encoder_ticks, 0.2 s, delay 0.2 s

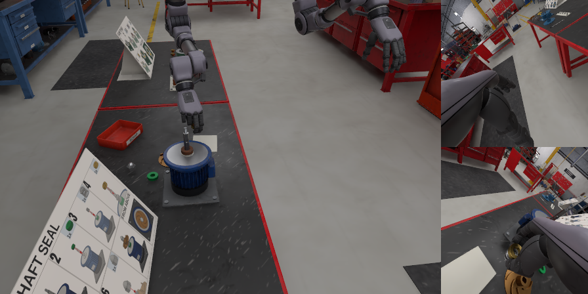R joints -19 -2 102 1 -46 -5, 359 -254 917, -1 0 -100, 100 6 -1, 20, tips 15 29 124, 22 65 125, 5 63 125, -12 43 56, -28 40 51. L joints 14 12 109 11 -86 4, 532 326 1150, 0 0 -100, -100 0 0, 96, tips 15 12 123, 26 -105 124, 5 -106 125, -16 -106 122, -40 -102 103. Torso joints 699. Base. Camera 1353 -480 1520, -79 25 -56, 31 95 -1
1832,2027,3204,2061,1521,1988,20,15,29,124,22,65,125,5,63,125,-12,43,56,-28,40,51,2202,2182,3293,2172,1073,2093,96,15,12,123,26,-105,124,5,-106,125,-16,-106,122,-40,-102,103,699,0,0,2048

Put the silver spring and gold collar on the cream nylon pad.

1826,2022,3052,2118,1677,1898,5,17,49,118,21,54,122,5,55,122,-12,43,56,-27,40,51,2202,2183,3293,2172,1074,2093,96,15,12,123,26,-105,124,5,-106,125,-16,-106,122,-40,-102,103,699,0,0,2048
